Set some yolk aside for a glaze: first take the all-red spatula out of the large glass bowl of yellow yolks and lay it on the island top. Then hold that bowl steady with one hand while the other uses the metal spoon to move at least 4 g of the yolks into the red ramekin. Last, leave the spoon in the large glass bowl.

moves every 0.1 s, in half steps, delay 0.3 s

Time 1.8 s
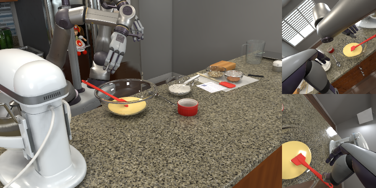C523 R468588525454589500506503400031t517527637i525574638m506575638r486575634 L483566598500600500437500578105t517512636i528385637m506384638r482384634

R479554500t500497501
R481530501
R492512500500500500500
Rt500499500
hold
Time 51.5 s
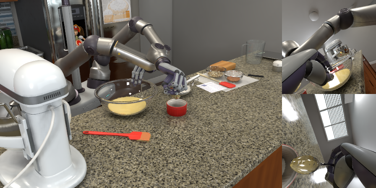C523 R529607490481572433573465441000t517542613i523553613m506531598r490529600 L489613555460563433518577561004t517457637i524433638m505441638r487433634

R496520491522504496500
R496526491531506494500
R496528491533508493500
R496530493535508493500
R493528494536506492500
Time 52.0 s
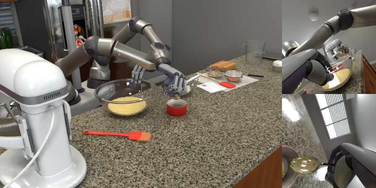C523 R528610489480578441571470436000t517542613i523553613m505531598r490529600 L489613555460563433518577561004t517457637i524433638m505441638r487433634

R490522499534506489500
R487518502534504489500
R486516506534504489500m500500502
R481510509534502489500
R475496514529500492500
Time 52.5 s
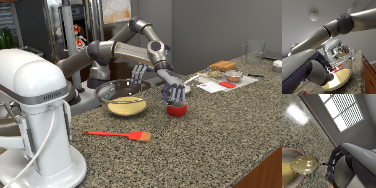C523 R526618488484594471564487424000t517542613i523553613m506531598r490529600 L489613555460563433518577561004t517457637i524433638m505441638r487433634

R465468521521496493500
R452444530509492496500
R435440531504492499500
R423456528502494501500
R412474523498494501500
